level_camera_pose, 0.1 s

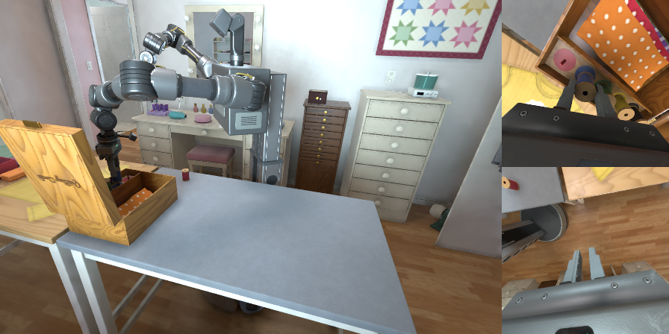R -516 258 1366, 0 100 -1, -98 0 20, 15. L -518 446 879, 0 100 1, 18 1 -98, 35. Base. Camera 590, 1 42 91, 100 -3 0
R371564591500600499402500520015 L371612470500600501518501402035 B500500500

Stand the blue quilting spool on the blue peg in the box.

L371613470500600501518501402028
